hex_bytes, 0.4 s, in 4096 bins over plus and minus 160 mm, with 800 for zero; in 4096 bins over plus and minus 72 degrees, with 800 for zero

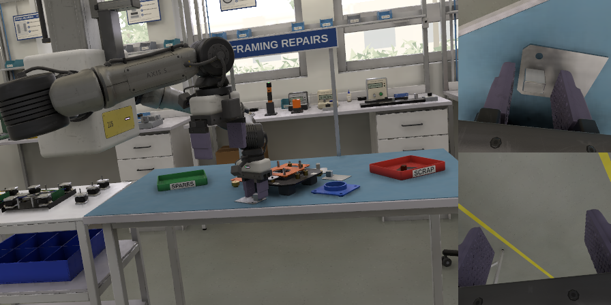R -34 155 935, 0 100 0, 63 0 78, 94. L 38 386 1417, 0 100 0, -74 0 67, 39. Base. Camera 412, -2 18 98, 99 12 0

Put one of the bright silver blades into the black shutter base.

8008008008008008000008057FC8278008007F2FF9800800800
